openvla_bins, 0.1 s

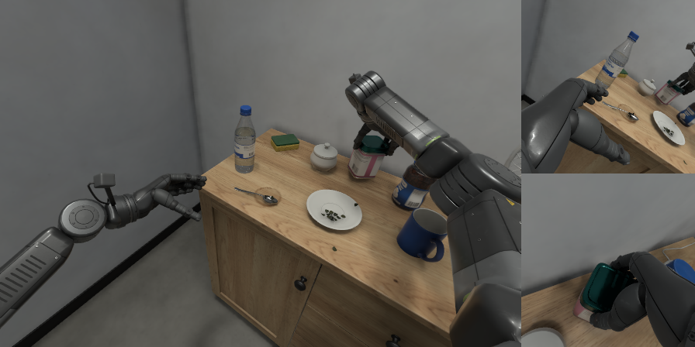R 335 -84 744, -8 63 77, 99 -1 11, 72, tips 16 6 125, 21 94 125, 4 91 125, -13 90 122, -27 91 109. L -146 55 568, 91 26 33, 7 68 -73, 96, tips 15 10 124, 21 -103 125, 4 -103 125, -13 -104 122, -28 -102 103. Camera 500, 6 -77 -63

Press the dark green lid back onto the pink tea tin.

128 131 130 129 127 127 151 128 128 128 128 128 128 128 128 128 128 128 128 128 128 128 128 128 128 128 128 128 255 128 128 128 128 128 128 128 128 128 128 128 128 128 128 128
